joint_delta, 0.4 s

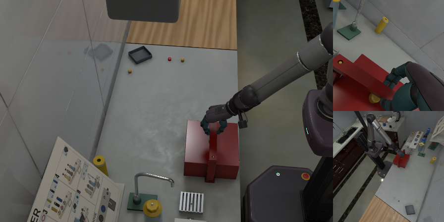R joints -38 29 -28 122 -23 -4 40, 508 92 174, 1 -2 -100, 100 0 1, 23, tips 14 26 124, 23 65 125, 6 65 126, -10 43 56, -22 42 51. Torso joints 746. Base. Camera 595 1008 1363, 7 -64 -76, -99 -10 0

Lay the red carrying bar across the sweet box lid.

R496519495501507482501485t501514497i499493499m500495498r500499500l500500500
